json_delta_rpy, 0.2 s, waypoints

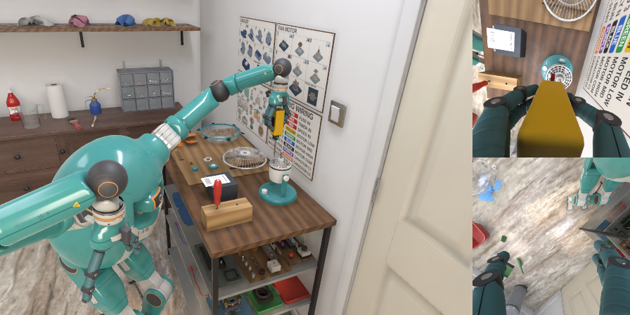R 323 -380 275, -12 0 -99, 0 100 0, 126, tips 0 -75 146, 12 74 147, -12 74 147. L 463 472 339, 0 -1 -100, 64 77 -1, 36, tips 0 26 145, 12 -26 146, -12 -27 147. Base. Camera 750 -791 821, -31 84 -44, 93 36 3

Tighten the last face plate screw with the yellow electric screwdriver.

{"right": {"position": {"x": 0.2, "y": -0.4, "z": 0.2}, "index": {"index_x": 0.0, "index_y": -0.1, "index_z": 0.0}, "middle": {"middle_x": 0.0, "middle_y": -0.1, "middle_z": 0.0}}, "left": {"position": {"x": 2.0, "y": -9.9, "z": -5.1}, "rotation": {"roll": -0.1, "pitch": 0.5, "yaw": -0.6}, "grip": 0.17, "thumb": {"thumb_x": 0.0, "thumb_y": -27.9, "thumb_z": -11.4}, "index": {"index_x": 0.0, "index_y": 23.6, "index_z": -8.0}, "middle": {"middle_x": 0.0, "middle_y": 23.8, "middle_z": -7.5}}, "base": {"forward": 0.2, "left": 0.0, "turn_left": 0.0}}
